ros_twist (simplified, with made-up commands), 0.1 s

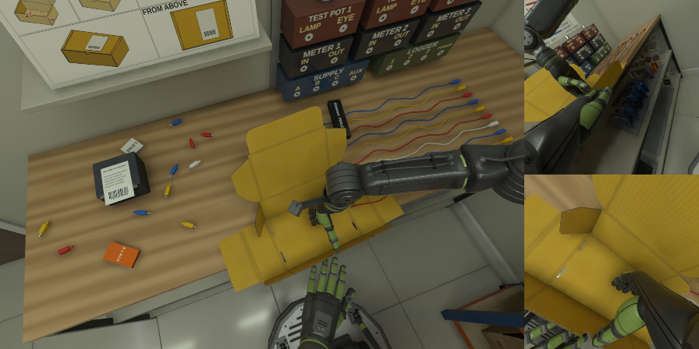R 406 -30 849, -63 -2 -77, 77 3 -63, 93, tips 15 -7 125, 21 102 124, 4 101 125, -13 101 121, -28 100 105. L 256 34 806, 20 -19 -96, -72 64 -27, 30, tips 55 -104 74, 27 -143 97, 4 -154 102, -16 -141 101, -38 -119 90. Base. Camera 309 168 1539, 41 -13 -90, -34 -94 -1

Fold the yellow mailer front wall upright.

right_twist: {linear: {x: 0.000, y: 0.000, z: 0.000}, angular: {x: 0.00, y: 0.00, z: 0.00}}
right_gripper: {position: 0.096}
right_thumb: {thumb_x: 0.000, thumb_y: 0.000, thumb_z: 0.000}
right_index: {index_x: 0.000, index_y: 0.000, index_z: 0.000}
right_middle: {middle_x: 0.000, middle_y: 0.000, middle_z: 0.000}
right_ring: {ring_x: 0.000, ring_y: 0.000, ring_z: 0.000}
right_little: {little_x: 0.000, little_y: 0.000, little_z: 0.000}
left_twist: {linear: {x: 0.115, y: 0.002, z: 0.005}, angular: {x: 0.00, y: 0.00, z: 0.00}}
left_gripper: {position: 0.030}
left_thumb: {thumb_x: 0.000, thumb_y: 0.000, thumb_z: 0.000}
left_index: {index_x: 0.000, index_y: 0.000, index_z: 0.000}
left_middle: {middle_x: 0.000, middle_y: 0.000, middle_z: 0.000}
left_ring: {ring_x: 0.000, ring_y: 0.000, ring_z: 0.000}
left_little: {little_x: 0.000, little_y: 0.000, little_z: 0.000}
cmd_vel: {linear: {x: 0.000, y: 0.000}, angular: {z: 0.00}}
